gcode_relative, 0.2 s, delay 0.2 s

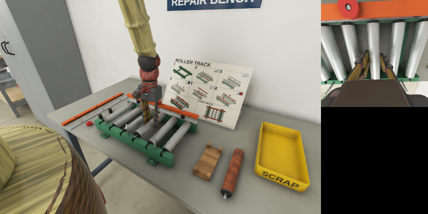R 521 191 65, -5 -2 -100, 24 -97 0, 34. Camera 174 -271 498, 56 64 -52, 74 -67 -3

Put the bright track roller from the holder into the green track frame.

G91 G1 X-0.9 Y-0.4 Z-2.5 A0.2 B-0.8 C0.0 S26.1
